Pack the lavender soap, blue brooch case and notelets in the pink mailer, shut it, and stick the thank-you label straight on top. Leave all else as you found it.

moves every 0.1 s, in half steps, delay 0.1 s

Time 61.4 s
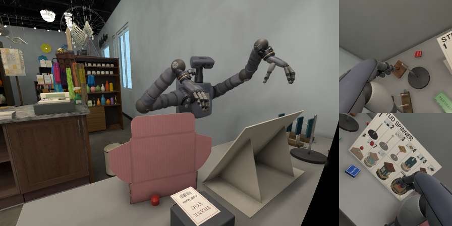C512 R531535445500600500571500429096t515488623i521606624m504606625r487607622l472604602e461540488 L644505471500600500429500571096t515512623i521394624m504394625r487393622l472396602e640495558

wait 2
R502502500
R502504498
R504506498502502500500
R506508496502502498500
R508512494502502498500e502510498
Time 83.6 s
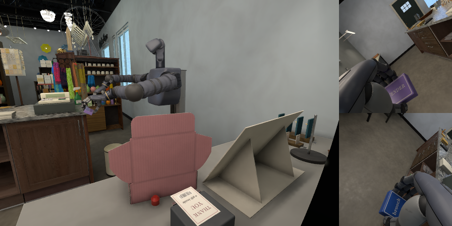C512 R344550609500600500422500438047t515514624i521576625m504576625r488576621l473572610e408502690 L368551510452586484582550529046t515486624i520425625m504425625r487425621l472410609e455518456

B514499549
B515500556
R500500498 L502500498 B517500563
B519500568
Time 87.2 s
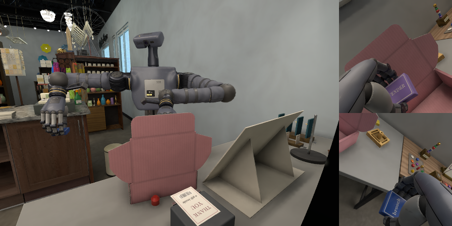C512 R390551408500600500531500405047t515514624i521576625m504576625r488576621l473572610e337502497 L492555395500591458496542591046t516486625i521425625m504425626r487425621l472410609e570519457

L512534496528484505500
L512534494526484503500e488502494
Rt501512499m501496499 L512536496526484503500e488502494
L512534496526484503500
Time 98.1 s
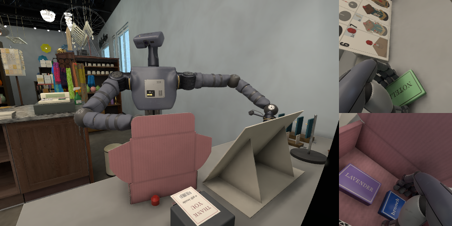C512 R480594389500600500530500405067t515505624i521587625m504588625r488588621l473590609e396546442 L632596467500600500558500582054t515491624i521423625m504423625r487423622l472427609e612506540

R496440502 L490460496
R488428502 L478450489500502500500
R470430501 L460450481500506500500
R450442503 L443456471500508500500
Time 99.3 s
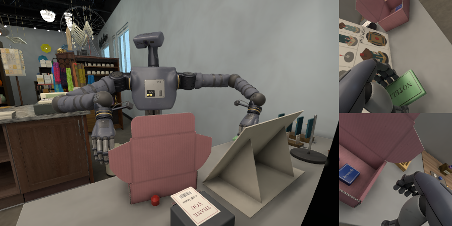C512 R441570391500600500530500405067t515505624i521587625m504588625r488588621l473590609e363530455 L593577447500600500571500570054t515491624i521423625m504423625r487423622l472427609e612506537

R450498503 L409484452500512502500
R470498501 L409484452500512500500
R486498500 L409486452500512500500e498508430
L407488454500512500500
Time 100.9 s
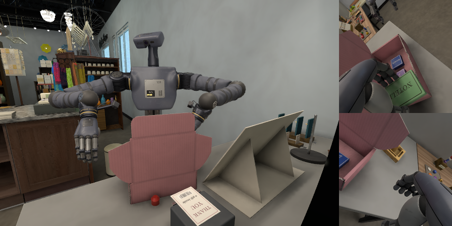C512 R428569392500600500530500405067t515505624i521587625m504588625r488588621l473590609e355527462 L509572404500600500592500540054t515491624i521423625m504423625r488423621l472427609e587516468

L419498460498510500500
L431500464498508500500
L451500475498506502500
L470498485500504502500
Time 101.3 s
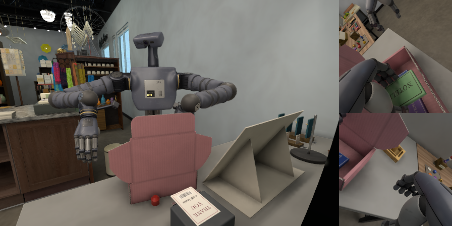C512 R428569392500600500530500405067t515505624i521587625m504588625r488588621l473590609e355527462 L491572395500600500595500532054t515491624i521423625m504423625r488423621l472427609e570517456

L488498494500502500500
hold
hold
hold
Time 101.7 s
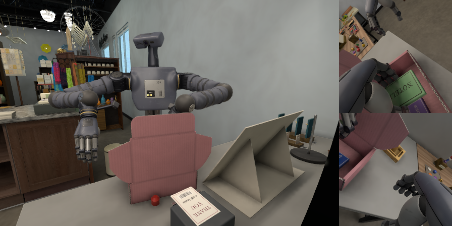C512 R428569392500600500530500405067t515505624i521587625m504588625r488588621l473590609e355527462 L487572393500600500595500530054t515491624i521423625m504423625r488423621l472427609e566518454

hold
L500506500
L502514498e498502500
L502526498e496508500
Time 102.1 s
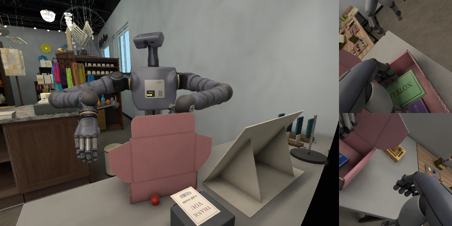C512 R428569392500600500530500405067t515505624i521587625m504588625r488588621l473590609e355527462 L487573393500600500595500530054t515491624i521423625m504423625r488423621l472427609e566518454

L500536500e494516500
L500546500e494522502
L500548500
L500546500t500487500m500504500r500501500
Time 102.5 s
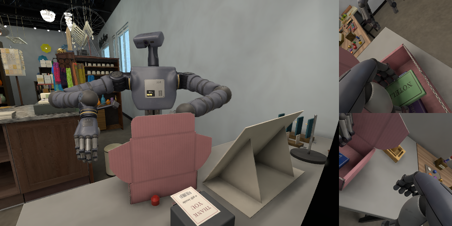C512 R428569392500600500530500405067t515505624i521587625m504588625r488588621l473590609e355527462 L487581392500600500595500530054t515491624i521423625m504423625r488423621l472427609e565521454

L500540500
L502528500
L502518500
L500510500
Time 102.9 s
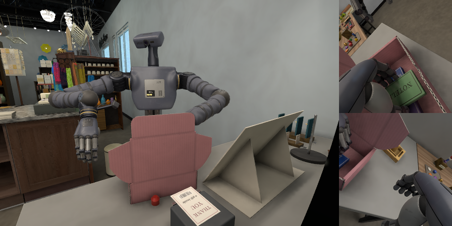C512 R428569392500600500530500405067t515505624i521587625m504588625r488588621l473590609e355527462 L487589392500600500595500530054t515492625i521423625m504423626r488423621l472427609e563526455

L500506502
hold
L500500500
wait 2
R508492494t500505500i500495500m500496500r500496500l500496500 Lt501490499i499505499m500503499
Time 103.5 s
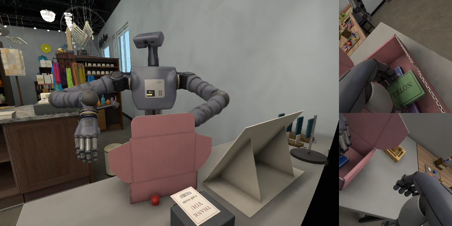C512 R428569392500600500530500405067t515505624i521587625m504588625r488588621l473590609e355527462 L487590392500600500595500530054t515492625i521423625m504423626r488423621l472427609e563527455

R516482486t500513500i500488500m500488500r500488500l500489500 Lt500497500i500502500m500501500r500501500
R531466477t500503500i500498500m500499500r500494500l500494500 Lt500501500i500499500m500499500r500499500l500499500
R543452467t500507500i500497500m500499500r500494500l499495500 Lt500502500i500498500m500498500r500497500l500497500
R553440459t500503500i500496500m500495500r500496500l500497500 Lt500503500i500496500m500496500r500496500l500496500
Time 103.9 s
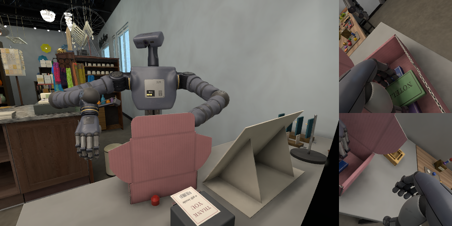C512 R432565389500600500530500405051t515514624i521579625m504580625r488579622l473581609e358527458 L487590392500600500595500530056t515493625i521422625m504423626r488423621l472427609e563527455

R559434453i500495500m500495500l500496500 Lt500504500i500496500m500495500r500495500l500495500
R563430451t500503500i500496500m500495500r500498500 L500496500t500507500i500489500m500488500r500488500l501487500
R563430451t500503500m500500499e569468442 L500490500t500503500l501487499
R561430451t500508499i500496499m500498499 L500474502t500500499
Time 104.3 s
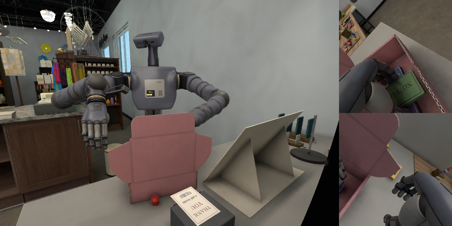C512 R444551379500600500530500405045t515517624i521576625m504577625r488576622l473578609e372524445 L487590392500600500595500530067t515498625i521416625m504416626r488416622l472418610e563527455

R561432451t500501500i500499500m500499500 L502458502t500498500l500496498
R559440455i500501500 L504442502500498500500e516462498
R553454459498502500500 L510428506500494500500
R543470467t500498500 L518420512500486500500
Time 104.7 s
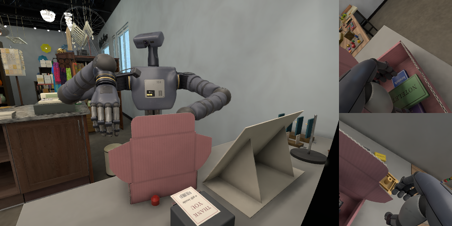C512 R458536368500600501530501405040t515520624i521575625m504576625r488576622l473578609e388516434 L488581393500600500595500531073t515498624i521410625m504409626r488409621l473412609e565522454

R531482479 L528420519500478500500
R514492488 L535426525500470500500
R504496496 L541432527502466500500
L543434529502464500500e551448533
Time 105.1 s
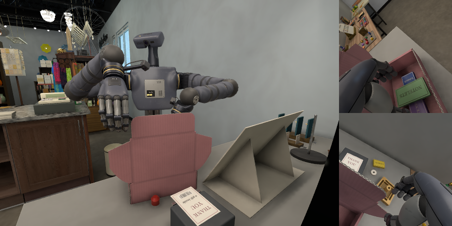C512 R465532362500600500530500404042t515518624i521576625m504576625r488576622l473578609e397513431 L493564396500600499589500546073t515497625i521410625m504409626r488409621l473411609e575511458

L543434529500462500500e547448537
L545436529500462500500e543452539
L545436531502464500500
L545434529502464500500
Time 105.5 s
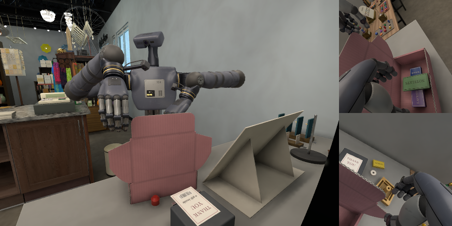C512 R465532362500600500530500404042t515518624i521576625m504576625r488576622l473578609e397513431 L503550403500600499572501569073t515497625i521410625m504409626r488409621l473411609e586500467

L545438525502462500500
L546450515500462500500
L546464501500464500500
L546484481502464500500
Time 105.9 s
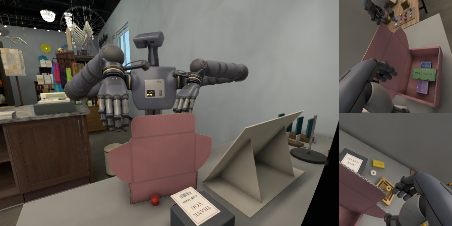C512 R465532362500600500530500404042t515518624i521576625m504576625r488576622l473578609e397513431 L514537408500600499550501587073t515497625i521410625m504409626r488409621l473411609e593493475

L547502463502462498500e498490500
L547516447500462498500e492494492
L547524441500464500500
L543528447500468500500
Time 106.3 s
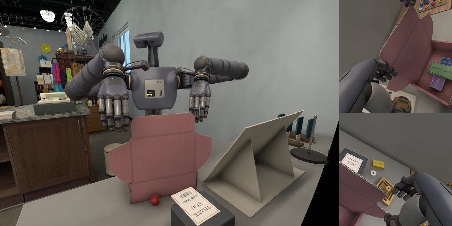C512 R465532362500600500530500404042t515518624i521576625m504576625r488576622l473578609e397513431 L524536400500600500523500597073t515497625i521410625m504409626r488409621l473411609e593491475

L537522455500474498500
L527514467500480498500
L518510480498488500500
L508506492498494500500
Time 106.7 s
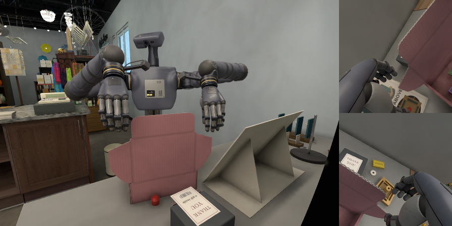C512 R465532362500600500530500404042t515518624i521576625m504576625r488576622l473578609e397513431 L533541390500600501502499600073t515497625i521410625m504409626r488409621l473411609e590493472

hold
hold
hold
hold
hold
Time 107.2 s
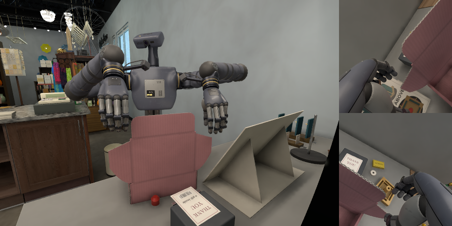C512 R465532362500600500530500404042t515518624i521576625m504576625r488576622l473578609e397513431 L534541389500600500499500600073t515497625i521410625m504409626r488409621l473411609e590494472

R512500504t500505500i500496500m500495500r500495500l500495500 Lt500498500i500502500m500501500r500501500l499497499
R526500509 L500500500t500493500i500504500m501502499
R548500515t500505500i500496500m500495500r500495500l500495500 L500504498t500498500i500502500m500501500
R568500522t500504500i500496500m500495500r500495500l500495500 L500506498t500501500i500499500m500501500
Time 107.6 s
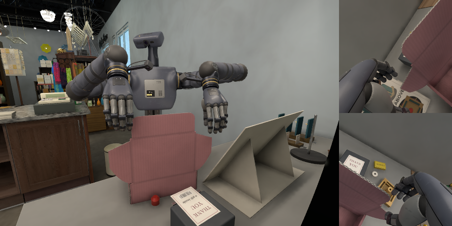C512 R469532363500600499530499404034t515522624i521572625m504571625r488571622l473573609e399513430 L534541389500600500499500600067t515494625i521412625m504410625r488409621l473411609e590494472

R585500528t500504500i500496500m500495500r500495500l500495500 L500508500
R595500530t500504500i500496500m500495500r500495500l500495500e564490491 L500512500
R593500530t500504500i500496500m500495500r500495500l500495500e566486494 L500518500
R583498528t500504500i500496500m500495500r500495500l500495500 L498520498
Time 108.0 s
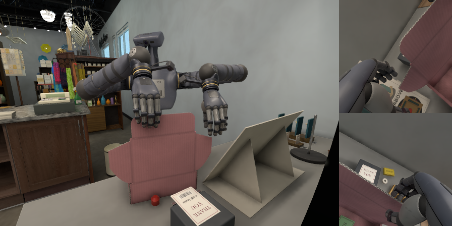C512 R488532369500600500530500405025t515527624i521567625m504565625r488565622l472567609e411511428 L534544389500600500499500600070t515496625i521411625m504411625r488409621l473410609e590495472

R564498521t500504500i500496500m500495500r500495500l500495500 L498524498
R542500513t500504500i500496500m500495500r500495500l500495500 L498524500
R522500507t500504500i500496500m500495500r500495500l500495500 L500522500
R508500502t500504500i500496500m500495500r500495500l500495500 L500518500
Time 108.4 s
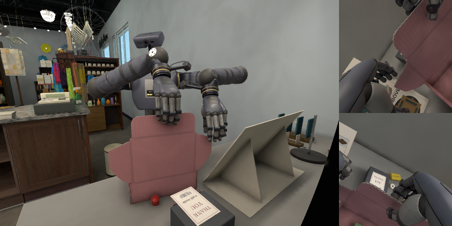C512 R501532373500600500530500404014t515532624i521562625m504559625r488559622l472561609e423510428 L533549388500600500499500600070t515496625i521411625m504411625r488409621l473410609e590497471

Rt500505500i500496500m500495500r500495500l500495500 L498512500
Rt499505500i500496500m500495500r500495500l500495500 L498506500
Rt499505500i500496500m500495500r500496500 L500504500
R498502502t500505500i500495500 L500504502
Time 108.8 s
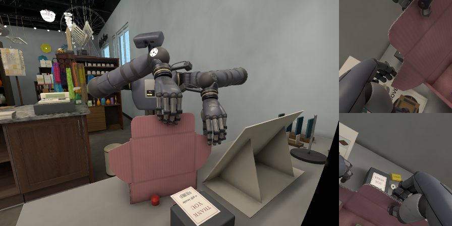C512 R501532373500600499530500404004t515537625i521557625m504553626r488553622l472555609e424510428 L533552388500600500499500600070t515496625i521411625m504411625r488409621l473410609e590498471

R498504502t500500499i500495500m500499499r500499500
R500508500t500500499i500495500 L500502502
R500510500t500508498i500499499m500497499r500498499l500496500 L500502506
R500510500t501517495i499496497m501495498 L500504514
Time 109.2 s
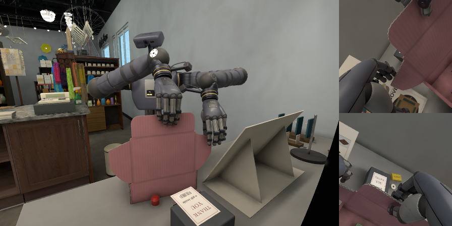C512 R501532374500600499530499405001t515536624i521552626m504552625r488552622l472553609e423510428 L533552389500600500499500600070t515496625i521411625m504411625r488409621l473410609e590499471

R500508500t503524492i499493496m501493498r500497499 L497502522
Rt503524491i499491496m501493497l501498499 L493500528e508492510
Ri500492497r501496498l502497499 L487500532
R500508498 L481500532
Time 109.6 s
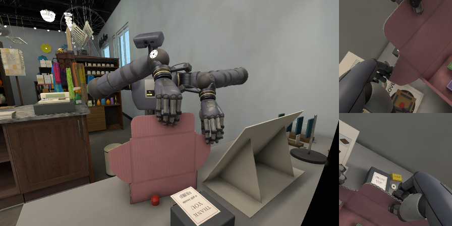C512 R501533374500600499530499405000t515539625i520552624m504552626r487552622l471551610e423511428 L532552394500600499499501600071t515496625i521409625m504411625r488409621l473410609e592498473

L471500529
Rr500497499 L463500525i501505501
L458500519
L454500511i501505501
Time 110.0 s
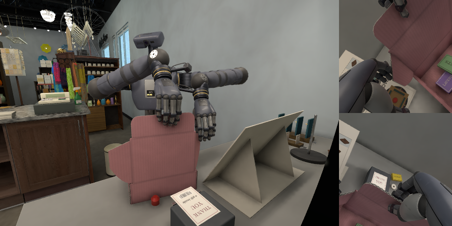C512 R501533374500600499530499405000t515539625i521551624m504551626r487552622l472551610e423511428 L526552400500600499499501600072t515496625i520408625m504411625r488409621l473410609e592498473

L458500503i501505501
R500508498 L466498499i502504500
L488494498
L510490500e506488508
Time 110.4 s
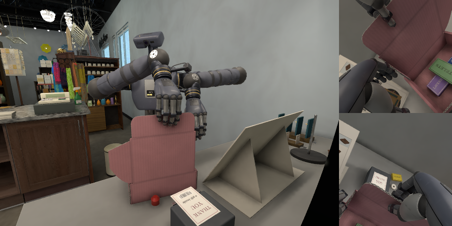C512 R501533374500600499530499405000t515539625i521551624m504551626r487552622l472551610e423511428 L519552401500600500499500600069t515496625i521414626m504411625r488409621l473410609e588498469

L528484503i501498500
L534482505i501497500
L528482501i501497500
L516486498i500498500
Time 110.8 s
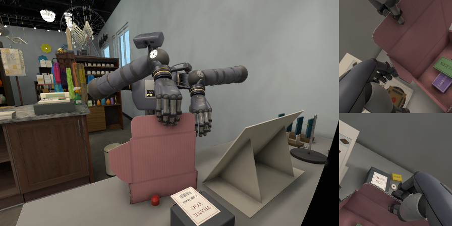C512 R501533374500600499530499405000t515539625i521551624m504551626r487552622l472551610e423511428 L525549402500600500499500600069t515496625i522413626m504411625r488409621l473410609e591496473

L508494498i500498500
hold
Li500499500
Ri499494497r501496498
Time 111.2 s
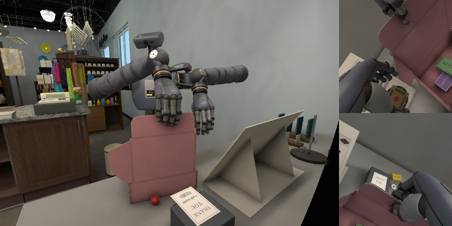C512 R501533374500600499530499405000t515539625i521551624m504551626r487552622l472551610e423511428 L526547402500600500499500600070t515496625i522411626m504411625r488409621l473410609e593495474

Li499499500
hold
hold
R500508498502502500500
L500502496
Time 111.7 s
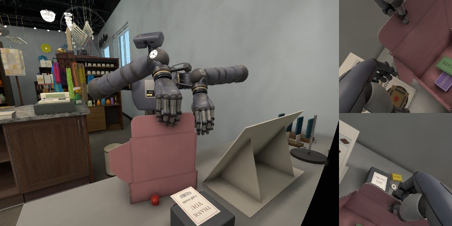C512 R501533374500600499530499405000t515539625i521552624m504551626r487552622l472551610e423511428 L526547402500600500499500600071t515496625i521410626m504411625r488409621l473410609e593495474

hold
Li500500499
hold
Rt501512496i500497499m500497498r500498499l501498499 L500498498t500496500i500505500m500505500r500505500l500504500
R500506500t500499500i500499500m500499500r500499500l500499500 L502494498i500507501l500504500
R500504500t500499500i500502500m500501500r500502500l500502500 L502490496t500496500m500505500r500505500l500503500
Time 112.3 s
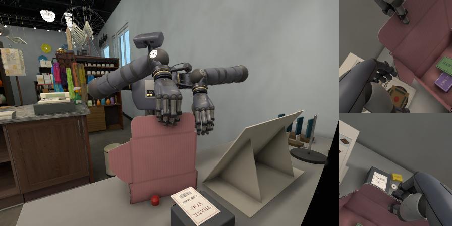C512 R501533374500600500530500405000t515539625i521552624m504552626r487552622l472551610e424511428 L526547402500600500499500600069t515495625i521411625m504412625r488411621l473411609e592495474

R500500500t500498500i500503500m500503500r500503500 L504484492t500496500i501505500m500505500r500505500l499499499
R494496498t500498500i500505500m500504500r500504500l500504500 L504480486500498500500t500496500i501504500m500505500r500505500l499497498
R482492494t500493500i500509501m500511500r500510500l500512500 L504476480500494500500t500496500i500504500m500505500r500505500l499495498
R464492489t500486499i500517501m500517500r500516500l500519500 L501474476500490500500t500496500i500505500m500505500r500505500l499492498
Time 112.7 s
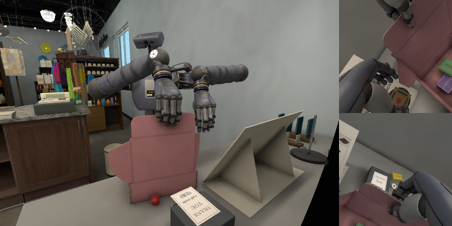C512 R501533373500600500530500405004t515535625i521555624m504554626r487554622l472553610e423511428 L527544400500600500499500600056t515490625i521419626m504419625r488418621l473418611e592494474

R442494483i500513501r500513500l500516500 L497476470500486500500t500496500i500505500m500505500r500505500
R423498476t500493499r500509500l500510499e440500501 L495478466500484500500t500496500i500506500m500505500r499505500
R409502472500498500500i500502500l500504499e428502504 L493480464500484500500t500496500i500506500m500505500r499505500
R405506472500492500500i500501500e424512510 L491480464500484500500t500496500i500506500m500505500r500505500
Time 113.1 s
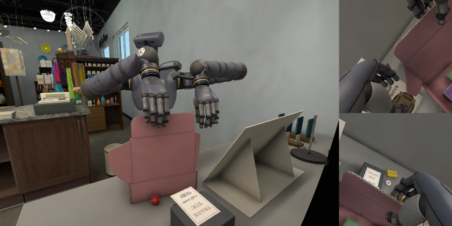C512 R489532370500600500530500404033t515523624i521570625m504571626r487570622l472572610e414511428 L527539394500600500489500599045t515485625i521425626m504425625r488424621l472410609e588492470

R409514472500486500500e426514514 L493478464500484500500t500495500i500506500m500505500r500505500
R417524474500480500500e434520516 L491478464500484498500t500496500i500506500m500505500r500505500
R423536476500474500500e440526519 L483482466500486500500t500495500i500506500m500505500r500505500
R434542478500472500500 L471486467498488500500t500495500i500506500m500505500r500505500
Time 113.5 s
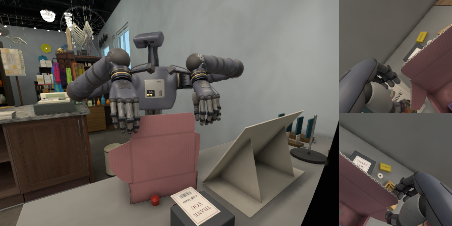C512 R469535364500600500539500408034t515522624i521571625m504571626r487572622l472573609e398514431 L525534385500600500477500597033t515480625i521433626m504431625r487430621l472410609e580489464

R448544483500476500500 L455490469498492500500t500495500i500506500m500505500r500505500e449486469
R464546489500484500500 L441494471500496500500t500495500i500506500m500505500r500505500
R480542496500490500500 L431498474t499495500i500506500m500505500r500505500
R492534500 L423500476t499495500i500506500m500505500r500505500
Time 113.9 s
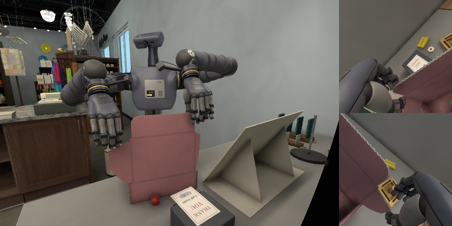C512 R457545360500600500555500416034t515522624i521571625m504571626r487572622l472573609e389520434 L516532378500600500470500596021t516474625i521440626m504438625r487436622l472410609e569487457

R498526500 L421500474t500495500i500507500m500506500r500505500
R500516500 L423500476t500495500i500506500m500506500r500505500e425496474
L428500478t500495500m500506500r500505500
R500502502 L442498483t500495500m500505500r500505500
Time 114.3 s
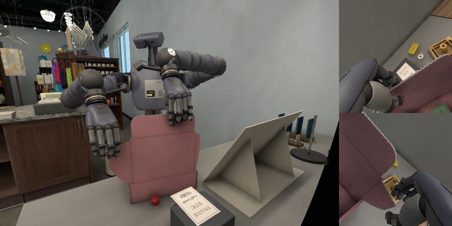C512 R456551360500600500557500418034t515522624i521571625m504571626r487572622l472573609e388523435 L498532373500600501470499595008t515468625i521447626m504444626r488442622l472410609e552487450

R500502502 L460500489t500495500r500505500
L478500493t501496499i500504499m500501499r500508500
R502502500 L490500496t502489496i499508497m500502498
Lt503481492i499512495m501505497r500504499l500501500
